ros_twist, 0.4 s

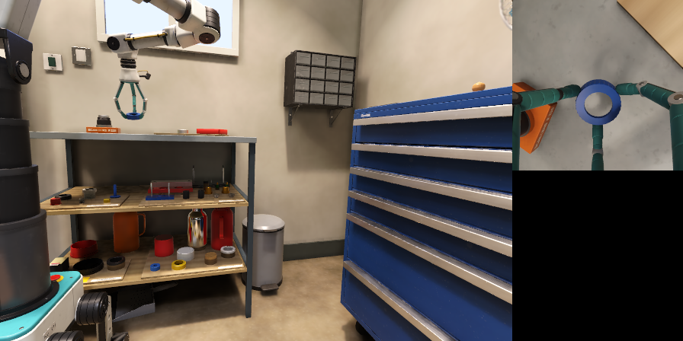R 525 -181 934, 29 1 -96, -95 -11 -29, 54, tips 0 -32 198, 30 17 199, -30 17 199. Base. Camera -746 -520 849, 98 -18 -13, -18 -98 3

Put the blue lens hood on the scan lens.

twist: {linear: {x: 0.115, y: 0.173, z: 0.086}, angular: {x: -0.03, y: -0.15, z: 0.41}}
gripper: {position: 0.040}
thumb: {thumb_x: 0.000, thumb_y: 0.000, thumb_z: 0.000}
index: {index_x: -0.002, index_y: 0.001, index_z: -0.003}
middle: {middle_x: 0.000, middle_y: 0.000, middle_z: 0.000}
cmd_vel: {linear: {x: 0.000, y: 0.000}, angular: {z: 0.000}}
